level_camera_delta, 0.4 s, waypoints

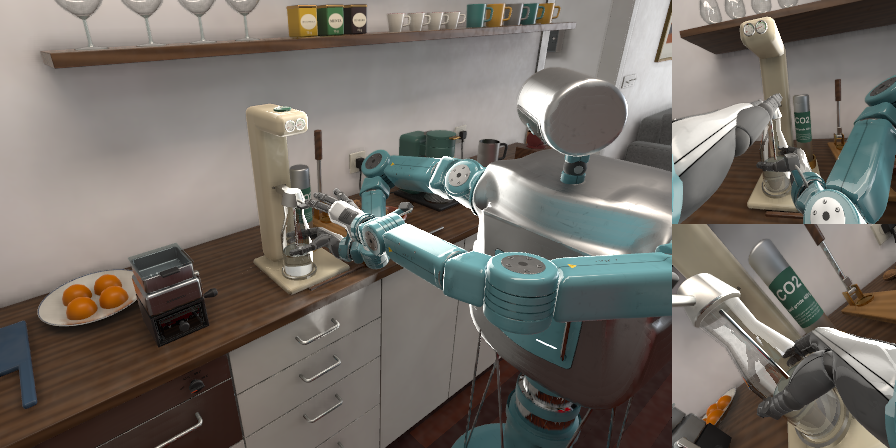R -134 526 996, -98 10 -19, -19 0 98, 74, tips 15 2 126, 20 95 127, 4 87 126. L 9 435 922, 1 64 77, 80 45 -39, 29, tips 55 -104 74, 27 -143 97, 2 -152 103. Camera 630, -2 43 90, 100 4 0

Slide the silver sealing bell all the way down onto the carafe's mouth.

R500500500500500500485t501527500i500484502m500485497 L504521499494499492487t501500500i500500500m491519515
